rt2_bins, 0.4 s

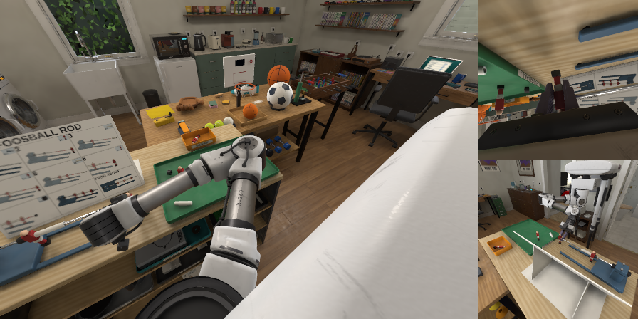R 693 73 68, 73 -9 -67, 12 99 0, 19. Base. Camera 237 -49 555, 59 -43 -68, -59 -81 0

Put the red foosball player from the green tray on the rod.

0 129 133 128 128 128 128 255 128 128 128
